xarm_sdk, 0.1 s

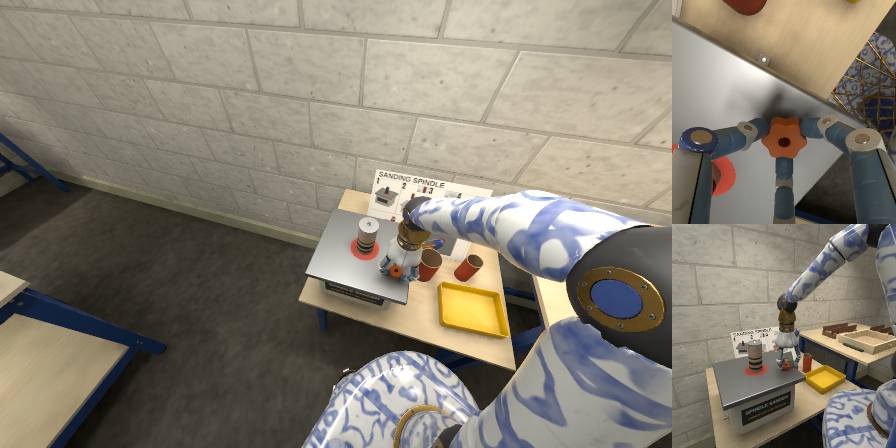R 353 256 209, 0 0 -100, -94 -34 0, 34, tips 0 -25 145, 22 13 146, -22 13 146. Base. Camera -1 199 810, 49 40 -78, 63 -78 0
arm.set_servo_cartesian([352.8, 255.6, 209.2, 180.0, 0.0, -70.3])
arm.set_gripper_position(206)
arm.move_thumb(0.0, -24.9, 145.5)
arm.move_index(22.0, 13.1, 145.8)
arm.move_middle(-21.5, 12.9, 146.0)
base.move(0.0, 0.0, 0.0)

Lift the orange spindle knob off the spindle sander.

arm.set_servo_cartesian([352.7, 255.6, 206.6, 180.0, 0.0, -70.2])
arm.set_gripper_position(134)
arm.move_thumb(0.0, -26.0, 145.4)
arm.move_index(22.5, 13.2, 146.3)
arm.move_middle(-22.1, 13.4, 146.5)
